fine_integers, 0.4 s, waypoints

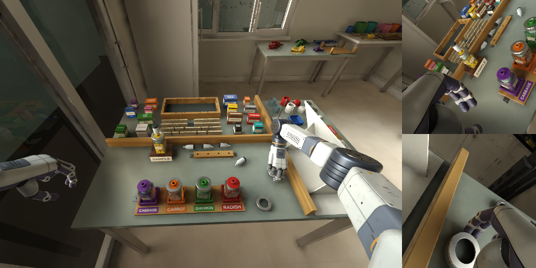R 524 -373 21, 0 0 -100, -99 17 0, 56, tips 15 11 124, 23 83 126, 6 82 125, -10 40 66, -22 39 60. L 331 349 303, 0 0 -100, -87 50 0, 26, tips 15 -26 124, 23 -67 125, 6 -67 125, -10 -40 66, -21 -39 60. Base. Camera 131 -3 699, 70 -3 -72, -4 -100 0
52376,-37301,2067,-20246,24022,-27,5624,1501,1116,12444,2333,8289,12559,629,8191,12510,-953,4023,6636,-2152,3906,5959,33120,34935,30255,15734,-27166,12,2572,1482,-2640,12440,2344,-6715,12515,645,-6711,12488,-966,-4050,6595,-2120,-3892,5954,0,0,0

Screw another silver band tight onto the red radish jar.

52347,-37339,1454,-20246,24009,-65,3638,1795,4833,11495,2199,6566,12261,576,6420,12060,-953,4023,6336,-2052,3906,5659,33079,34939,30258,15732,-27167,20,2586,1545,-2626,12385,2346,-6734,12520,643,-6729,12494,-968,-4059,6589,-2141,-3927,5924,0,11,-4
